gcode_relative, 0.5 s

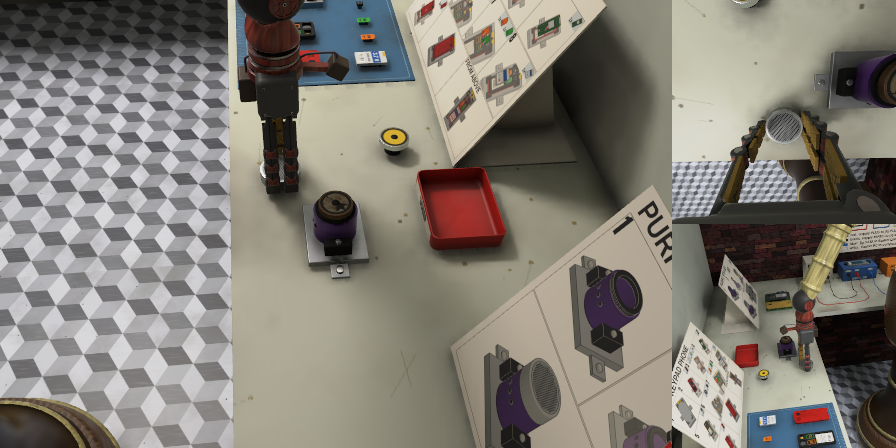R 572 301 24, 0 0 -100, 20 -98 0, 57. Camera 685 -404 703, -3 66 -75, 100 7 2

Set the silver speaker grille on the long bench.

G91 G1 X0.1 Y0.1 Z-0.3 A0.0 B0.0 C0.0 S70.0
